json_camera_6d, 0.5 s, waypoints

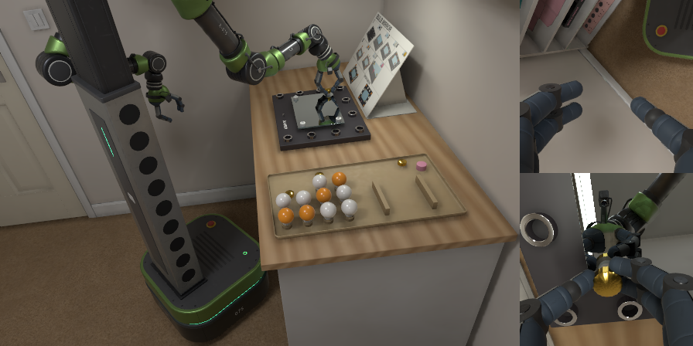R 277 -335 1586, 11 79 61, -99 10 4, 14, tips 0 -17 143, 12 11 144, -12 17 146. L -356 -248 1636, 40 54 74, -65 74 -19, 46, tips 0 32 145, 12 -31 147, -12 -30 147. Base. Camera 1594, -12 -79 -61
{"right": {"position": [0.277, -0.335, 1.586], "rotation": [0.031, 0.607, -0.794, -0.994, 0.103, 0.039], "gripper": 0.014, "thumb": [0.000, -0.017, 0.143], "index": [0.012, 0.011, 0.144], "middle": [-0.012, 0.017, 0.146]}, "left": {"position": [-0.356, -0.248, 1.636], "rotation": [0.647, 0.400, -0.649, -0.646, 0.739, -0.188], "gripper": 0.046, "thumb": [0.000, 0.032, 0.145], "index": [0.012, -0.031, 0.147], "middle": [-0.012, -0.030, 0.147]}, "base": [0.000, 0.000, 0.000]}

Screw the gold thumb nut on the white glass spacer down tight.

{"right": {"position": [0.276, -0.340, 1.586], "rotation": [-0.701, 0.497, -0.512, -0.704, -0.364, 0.610], "gripper": 0.000, "thumb": [0.000, 0.008, 0.131], "index": [0.012, -0.007, 0.136], "middle": [-0.012, -0.007, 0.135]}, "left": {"position": [-0.356, -0.247, 1.636], "rotation": [0.647, 0.400, -0.649, -0.646, 0.740, -0.187], "gripper": 0.046, "thumb": [0.000, 0.033, 0.146], "index": [0.012, -0.032, 0.147], "middle": [-0.012, -0.031, 0.146]}, "base": [0.000, 0.000, 0.001]}
